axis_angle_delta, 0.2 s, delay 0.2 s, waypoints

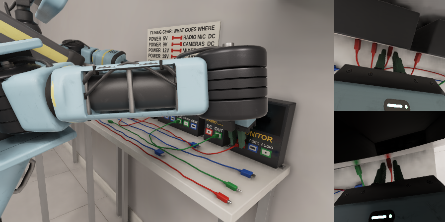R 625 -358 50, 38 -1 -92, -2 -100 0, 20. L 629 146 50, 37 1 -93, -1 -100 -1, 20. Base. Camera 18 -664 309, 66 71 -25, 74 -67 5

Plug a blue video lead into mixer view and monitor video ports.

right position: -0.4 0.2 1.3; rotation: 0.46 -0.73 0.50 0.3
left position: -0.2 0.0 1.5
base: 0.0 0.0 0.0
